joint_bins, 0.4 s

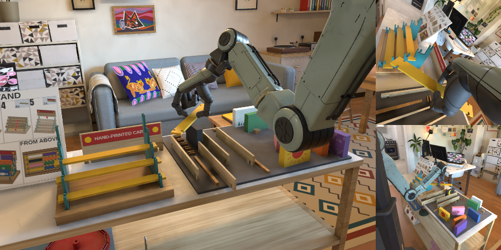R joints 56 18 105 28 -96 -39, 467 -385 160, 0 1 -100, 99 -13 0, 13, tips 23 33 129, 23 77 131, 8 54 76, -13 51 67. Torso joints 674. Base. Camera 277 491 469, 21 -91 -35, -98 -22 -4

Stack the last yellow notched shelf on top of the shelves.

79 130 150 71 132 219 0 128 128 128 128 128 128 128 128 128 128 128 128 128 128 128 128
